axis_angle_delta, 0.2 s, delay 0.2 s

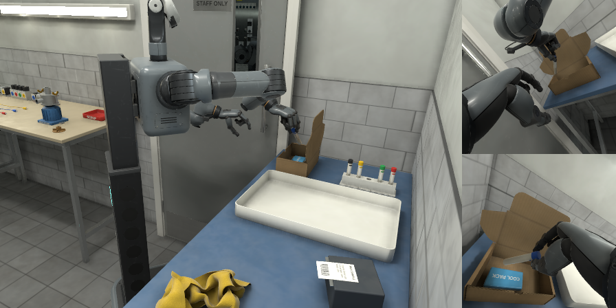R 611 -64 171, 31 -20 -93, 39 -87 31, 5, tips 16 30 123, 24 58 125, 6 45 63, -13 42 57. L 457 131 128, 51 -25 -82, -74 36 -57, 33, tips 17 -12 124, 27 -80 125, 6 -44 75, -13 -40 66. Base. Camera -192 -1267 639, 36 85 -38, 92 -38 2

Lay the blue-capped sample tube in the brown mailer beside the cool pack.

right position: 1.3 -1.6 -3.1; gripper: 0.0; thumb: 0.4 1.0 -0.2; index: -0.1 -0.9 -0.4; middle: 0.0 0.0 0.0; ring: 0.0 0.1 0.0
left position: 0.0 0.0 0.0; gripper: 3.3; thumb: 0.0 0.0 0.0; index: 0.0 -0.1 0.0; middle: 0.0 -0.1 0.0; ring: 0.0 0.0 0.1
